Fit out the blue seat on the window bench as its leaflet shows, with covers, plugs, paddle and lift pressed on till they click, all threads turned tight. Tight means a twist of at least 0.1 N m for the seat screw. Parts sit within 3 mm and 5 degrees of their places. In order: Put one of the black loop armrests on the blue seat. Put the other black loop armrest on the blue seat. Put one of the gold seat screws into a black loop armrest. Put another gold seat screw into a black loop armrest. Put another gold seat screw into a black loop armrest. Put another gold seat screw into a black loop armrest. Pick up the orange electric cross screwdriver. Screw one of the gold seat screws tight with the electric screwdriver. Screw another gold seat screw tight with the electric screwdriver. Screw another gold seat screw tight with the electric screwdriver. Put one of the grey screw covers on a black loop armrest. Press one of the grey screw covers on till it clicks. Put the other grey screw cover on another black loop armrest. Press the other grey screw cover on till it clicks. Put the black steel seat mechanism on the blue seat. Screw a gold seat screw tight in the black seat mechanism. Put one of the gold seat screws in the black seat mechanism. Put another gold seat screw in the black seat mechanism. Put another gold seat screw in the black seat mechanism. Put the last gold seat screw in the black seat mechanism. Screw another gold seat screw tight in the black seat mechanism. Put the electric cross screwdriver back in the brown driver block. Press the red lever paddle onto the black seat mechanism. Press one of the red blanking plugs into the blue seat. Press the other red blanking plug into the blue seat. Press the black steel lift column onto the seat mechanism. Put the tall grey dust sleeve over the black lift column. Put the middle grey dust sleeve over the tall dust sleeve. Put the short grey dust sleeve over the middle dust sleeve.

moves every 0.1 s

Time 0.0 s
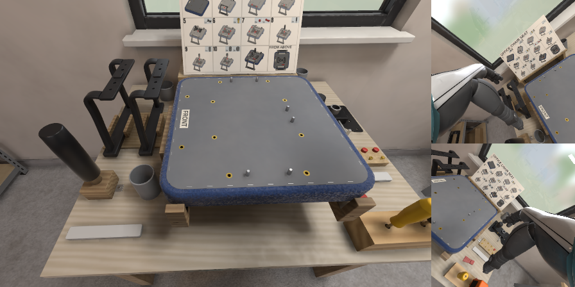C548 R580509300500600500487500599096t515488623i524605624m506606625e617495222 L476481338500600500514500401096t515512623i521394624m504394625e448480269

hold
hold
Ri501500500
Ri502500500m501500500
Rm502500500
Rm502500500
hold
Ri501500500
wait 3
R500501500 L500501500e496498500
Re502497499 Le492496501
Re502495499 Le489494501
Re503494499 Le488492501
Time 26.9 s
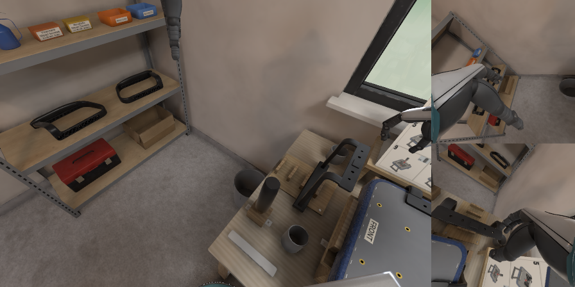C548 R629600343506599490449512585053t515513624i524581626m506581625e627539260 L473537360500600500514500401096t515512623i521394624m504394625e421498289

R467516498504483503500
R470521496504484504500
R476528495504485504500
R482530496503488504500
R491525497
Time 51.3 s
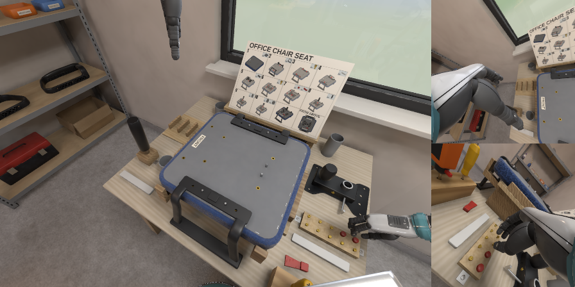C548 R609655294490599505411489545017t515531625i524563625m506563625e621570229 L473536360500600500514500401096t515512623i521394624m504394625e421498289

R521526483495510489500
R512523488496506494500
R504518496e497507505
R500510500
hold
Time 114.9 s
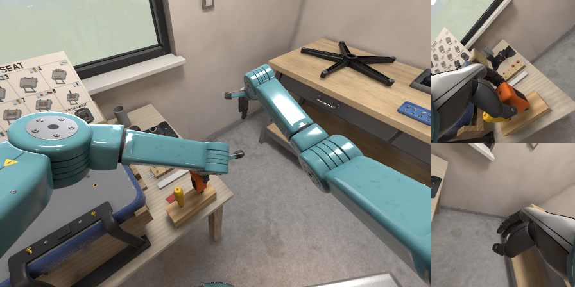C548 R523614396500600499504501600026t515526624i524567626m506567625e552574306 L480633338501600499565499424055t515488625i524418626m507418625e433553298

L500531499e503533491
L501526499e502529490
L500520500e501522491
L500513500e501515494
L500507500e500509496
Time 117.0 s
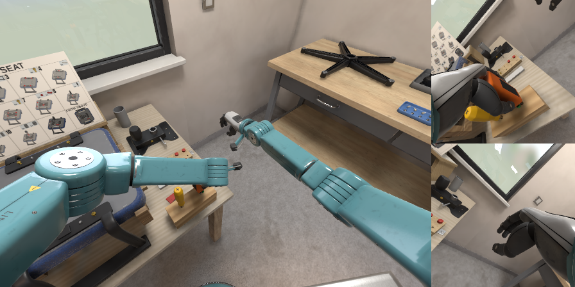C548 R505633395478589541457454577026t515526624i524567626m506567625e562587296 L481645337500600500565500424036t516478624i524428625m506427625e434567293

R460469490501481501500 L500489500
R461469487499481500500 L501482500
R464470485498481499500 L500476500
R464471483497481498500 L500468500
R466473481496481496500 L500463498e491480507
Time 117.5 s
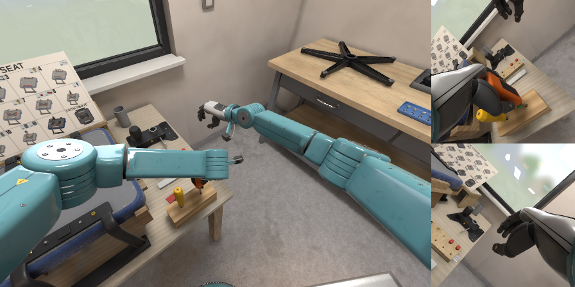C548 R485618388467589531433455559026t515526624i524567626m506567625e562574305 L480635337500600500565500424035t516478624i523428625m506428625e431563295

R467476479496481495500 L501465489500503500500e488480506
R470479478496482494500 L501471477500508500500e484484504
R472483476495483492500 L500483462500512500500e480492500
R474487474495484491500 L498494452499516500500e480497498
R477492473496484490500 L492494449499518500500e477495497
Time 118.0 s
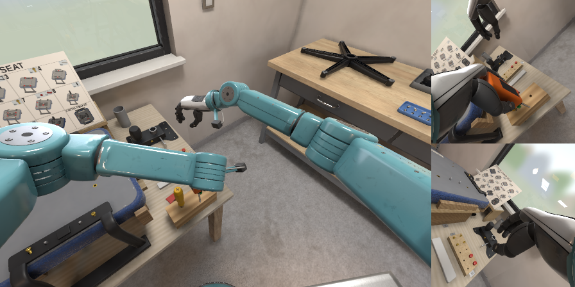C548 R469608375471595513413468538026t515526624i524567626m506567625e553565310 L481623323501600500551500414035t516479624i523428625m506428625e423556296

R480495472496484490500 L485485454499518500500e471489496
R482498472497485489500 L476473468500518501500e463477495
R484502472497486488500 L468465483500517501500e454468491
R487505472498486488500 L464461499499517500500e449463483
R489506473498486488500 L464460510499517500500e444461475
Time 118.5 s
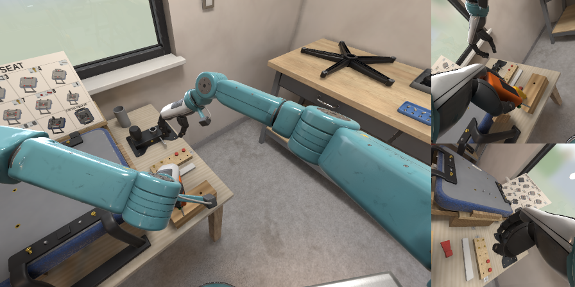C548 R460608360489599502401489513026t515526624i524567626m506567625e543559311 L467609309500600500521500402035t516479624i523428625m506428625e402544292

R492506477499489490500 L464460517499516500500e447463468
R494504483499492493500 L464461520500515500500t503459483e450468462
R497503491499496496500 L464463521500515500500e456474459
L463464521500515501500e462477458
L462465521500515500500
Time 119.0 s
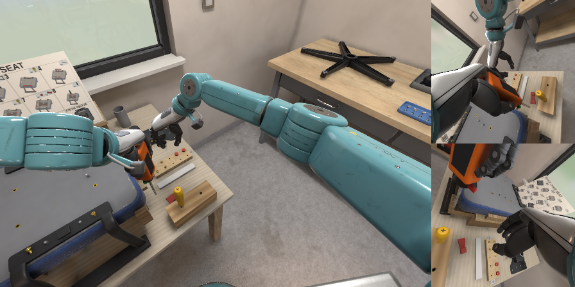C548 R458610353500600500400500501026t515526624i524567626m506567625e537558311 L448590319500600499493499400035t515479624i523428625m506428625e377528273

L460465520501515500500
L458467516500515500500
L456468514500514500500
L454471509501514501500
L452474503501514501500
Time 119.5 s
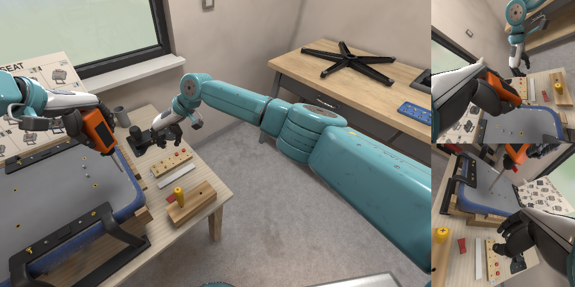C548 R458611353500600500400500501026t515526624i524567626m506567625e537558311 L426573327500600500467500406035t515479624i523428625m506428625e365526253

L451479494500514501500
L451484486500514501500
L454491476500513501500
L458498467500513500500
L463505461500513500500
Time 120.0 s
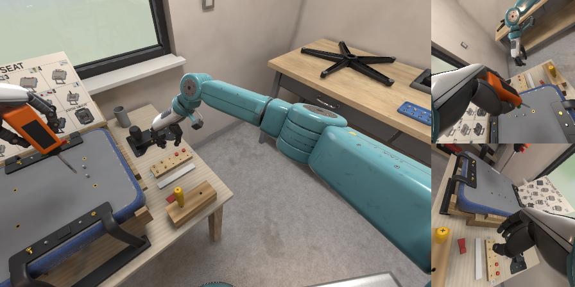C548 R458611353500600500400500501026t515526624i524567626m506567625e537558311 L401566318500600500445500416035t515479624i523428625m506428625e359531234

L468509458499512501500
L476510460499510501500
L482510465499509501500
L488508474499507501500
L492506482499505500500e503507486
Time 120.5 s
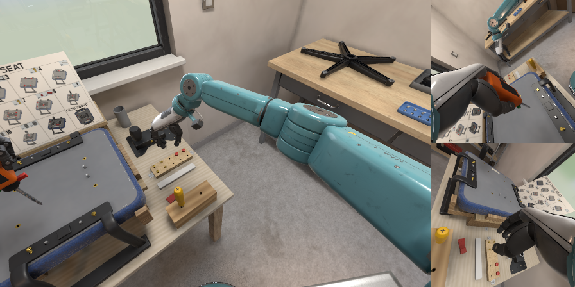C548 R458610353500600500400500501026t515526624i524567626m506567625e537558311 L389571300500600500431500427035t515479624i523428625m506428625e359537215

L497503491e502505493
Le501502498
hold
L500499500
hold
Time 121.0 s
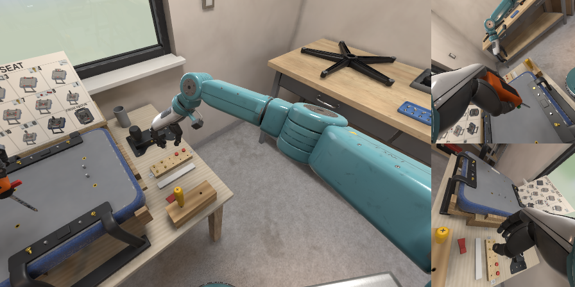C548 R458610353500600500400500501026t515526624i524567626m506567625e537558311 L388572297500600500430500429035t515479624i523428625m506428625e360537213

L499500496500501501500t503460484m499523490
L497503490500502501500
L493506481500504500500
L490509474500506500500e506510477
L488513468500507500500e508514473
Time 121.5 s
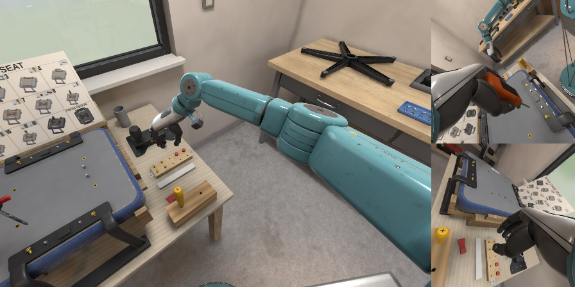C548 R458610353500600500400500501026t515526624i524567626m506567625e537558311 L384575289499600500425500434035t515479624i523429625m506428625e361540207

L488518464500508500500
L491520470500506500500
L496517484499503500500
L499511496499501500500
hold
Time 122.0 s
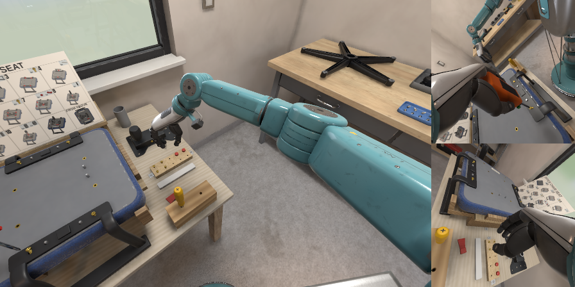C548 R458610353500600500400500501026t515526624i524567626m506567625e537558311 L381584279500600500421500439035t515479624i523429625m506428625e364544196

hold
L500499500
hold
hold
L500502502
L500505503
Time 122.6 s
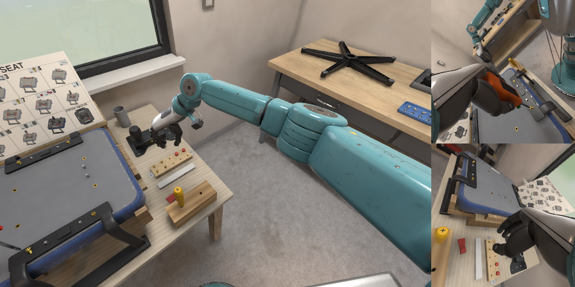C548 R458610353500600500400500501026t515526624i524567626m506567625e537558311 L381584279500600500421500439035t515479624i523429625m506428625e364544197

L500506503
L500504502
L501503500
L501503499
L501503499
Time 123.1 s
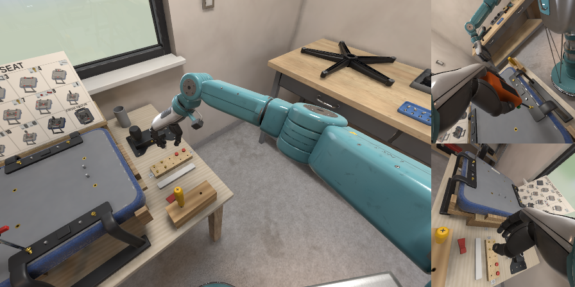C548 R458610353500600500400500501026t515526624i524567626m506567625e537558311 L381587280500600500421499439035t515479624i523429625m506428625e364544197

L500502499
L501501498
L501499498
L501498497
L501499497
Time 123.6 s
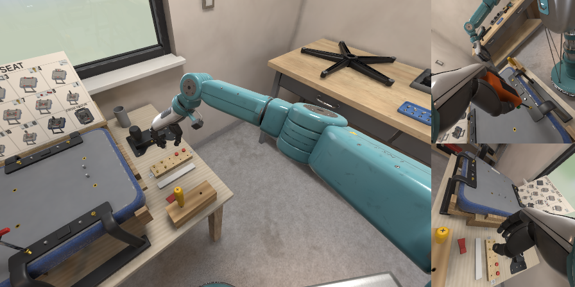C548 R458610353500600500400500501026t515526624i524567626m506567625e537558311 L381588279500600500421500439035t514479624i523429625m506428625e365544196

L501499498
L501499498
L501499497
L501499497
hold
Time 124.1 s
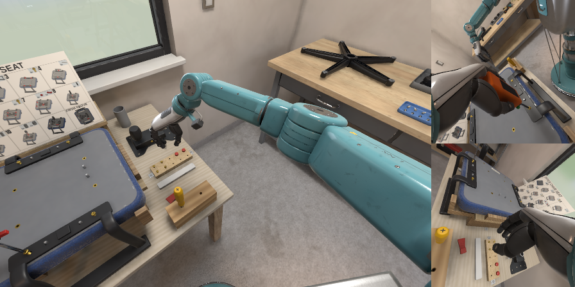C548 R458610353500600500400500501026t515526624i524567626m506567625e537558311 L382588278500600500421500439035t514478624i523429625m505428625e365544195

hold
L500500501
hold
L500500501
L499501502
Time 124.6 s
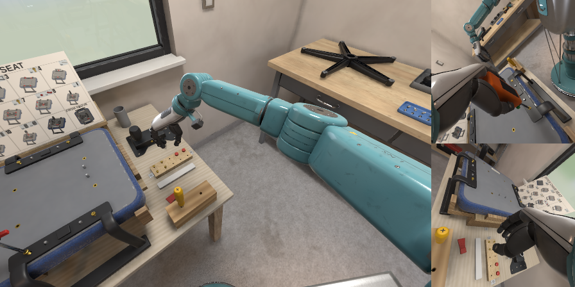C548 R458610353500600500400500501026t515526624i524567626m506567625e537558311 L382588278500600500421500439035t514479624i523429625m505428625e365544195

hold
L499501501
hold
L500500500
L500497500
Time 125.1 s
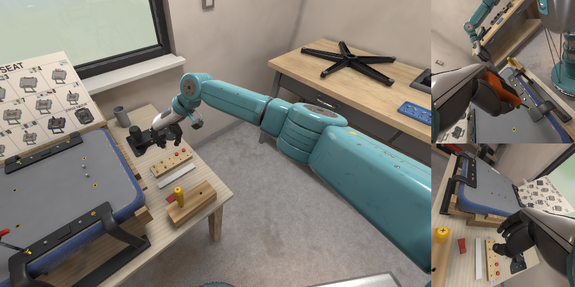C548 R458610353500600500400500501026t515526624i524567626m506567625e537558311 L381588278500600500421500439035t514479624i523429625m505428625e365544196

L500494500
L500492500
L501491501
L501491500
L500492500
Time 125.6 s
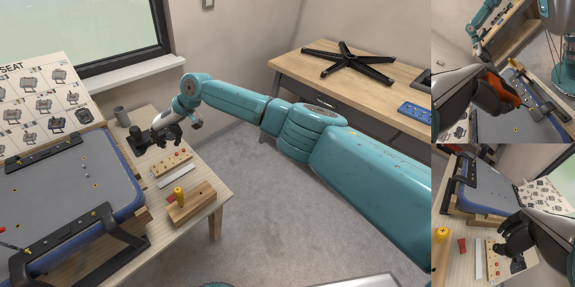C548 R458610353500600500400500501026t515526624i524567626m506567625e537558311 L382585278500600500421499439035t514479624i523429625m505428625e365544196

hold
hold
L500499500
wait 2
L498501501
L497503502499500499500
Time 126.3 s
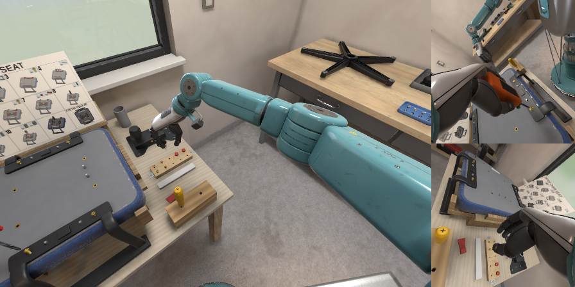C548 R458610353500600500400500501026t515526624i524567626m506567625e537558311 L381584279500600500421500439035t514479624i523429625m505428625e364544197

L497505503
L498504502
L499503501
L500503500e500503501
L501503499e501505499
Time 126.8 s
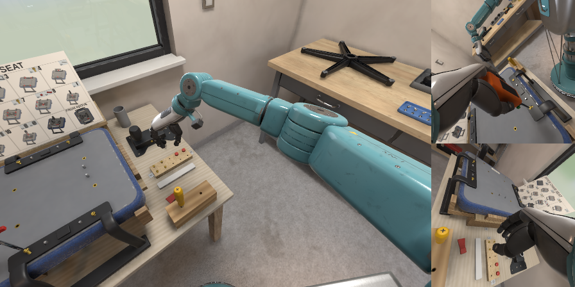C548 R458610353500600500400500501026t515526624i524567626m506567625e537557311 L380587279501600499421500439035t514479624i523429625m505428625e364543198

L501502499
L501501499
L501501499
L502500499
L502499499
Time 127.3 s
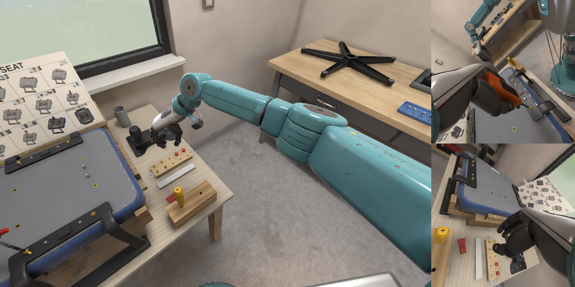C548 R458610353500600500400500501026t515526624i524567626m506567625e537558311 L381588279500600499421500439035t514479624i523429625m505428625e364544197

L503498498
L503498498
L503499498
L502499499
L502499499
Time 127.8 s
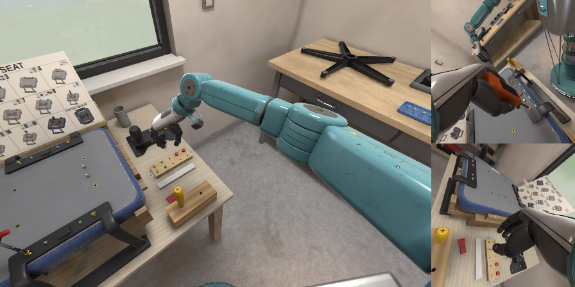C548 R458610353500600500400500501026t515526624i524567626m506567625e537558311 L382588278500600499421500439035t514479624i523429625m505428625e365545196

L502499499
L502499499t505460484m500524489
hold
L499499500
hold
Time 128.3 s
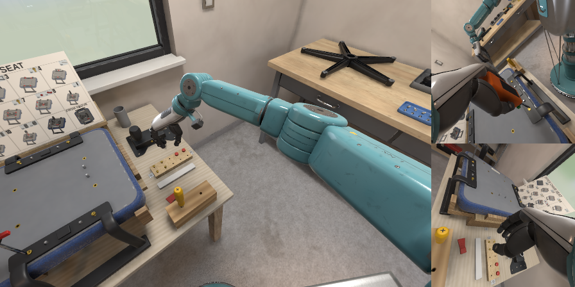C548 R458610353500600500400500501026t515526624i524567626m506567625e537558311 L382588278500600499421500439035t515479624i524429625m507428625e365545196

L499500501
L499500501500501500500
L499500501
L499500501
hold
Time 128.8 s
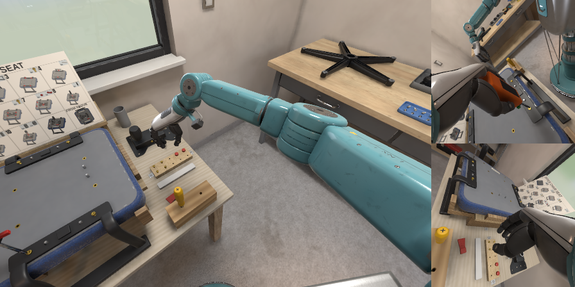C548 R458610353500600500400500501026t515526624i524567626m506567625e537558311 L382588278501600499420500440035t515479624i524429625m507428625e365544197

hold
L500496500
L500493500
L500491500
L500491500
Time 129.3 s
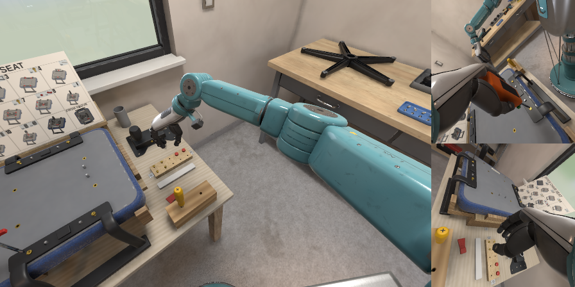C548 R458610353500600500400500501026t515526624i524567626m506567625e537558311 L382586278500600499420500440035t515479624i524429625m507428625e364544197

L500492500
L500493500
L500495500
hold
Lt506460484
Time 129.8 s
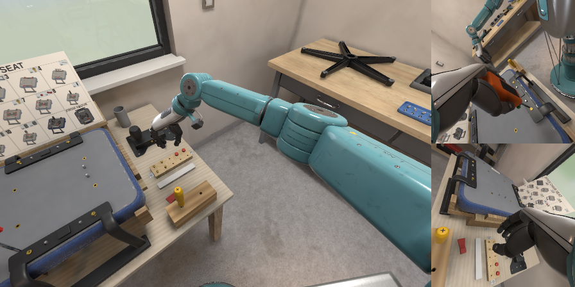C548 R458610353500600500400500501026t515526624i524567626m506567625e537558311 L382584278501600499420500440035t515479624i524429625m507428625e364544197

hold
hold
L500502500
L500508500
L499513500501499500500
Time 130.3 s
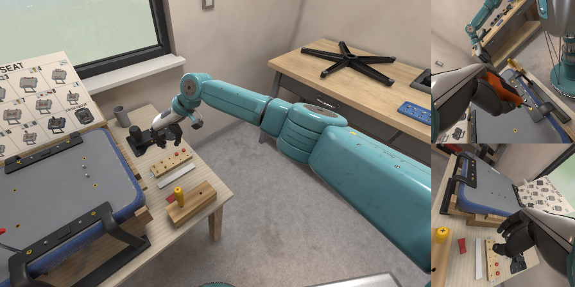C548 R458610353500600500400500501026t515526624i524567626m506567625e537558311 L382586278500600499420500440035t516479624i524429625m507428625e364544197

L499515500
L500514500
L500513500
L500514500
L499512499t503458483i498524493m498521492
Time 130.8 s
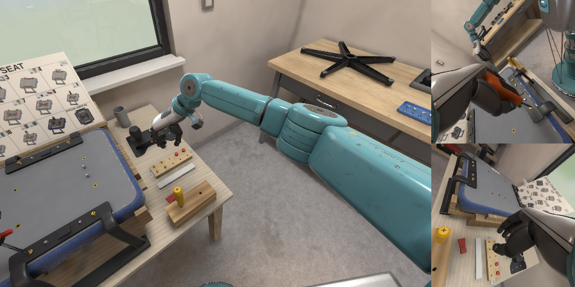C548 R458610353500600500400500501026t515526624i524567626m506567625e536558311 L381590279500600501421500439035t518479624i524429625m507430624e364544197

hold
L498511499
L499510499
L499509499
hold
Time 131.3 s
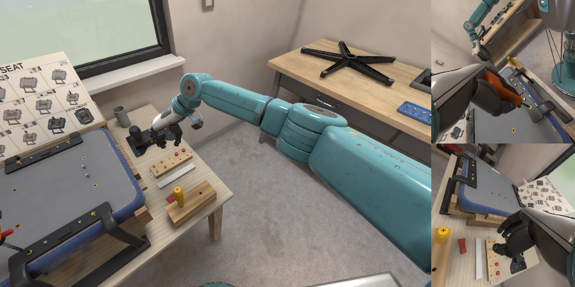C548 R458610353500600500400500501026t515526624i524567626m506567625e537558311 L381590279500600500421500439035t517479624i525429626m505429625e364544196

L499506498
hold
hold
L499506499499500500500
hold
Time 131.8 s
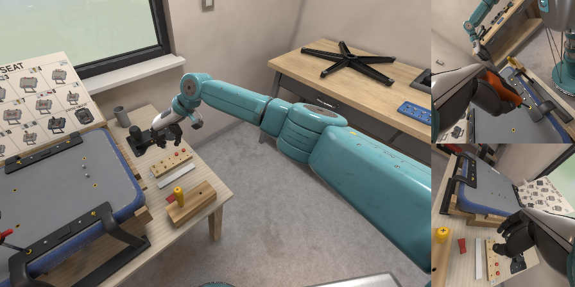C548 R458610353500600500400500501026t515526624i524567626m506567625e537558311 L381590279500600501421500439035t517479624i525428626m505429625e364544196

hold
hold
L500507499
hold
hold
